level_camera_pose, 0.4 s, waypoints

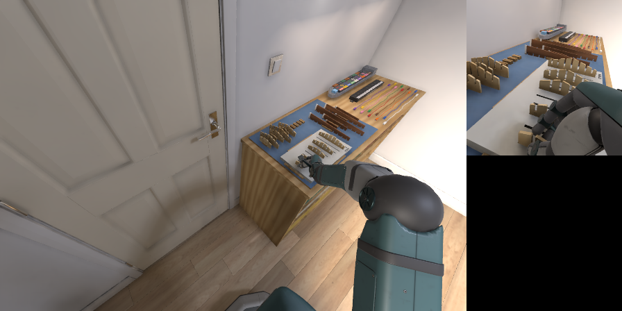R 332 689 551, -35 82 46, 76 -3 64, 8, tips 15 35 125, 21 59 125, 4 59 126. Base. Head 52 49. Camera 1562, 0 75 66, 100 0 0
R583672388465582546576497564008t500500500i500500500m500500500 B500500500 E500500

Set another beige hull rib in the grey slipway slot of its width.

R583671388465582546576497564009t500499500i500499500 E498501
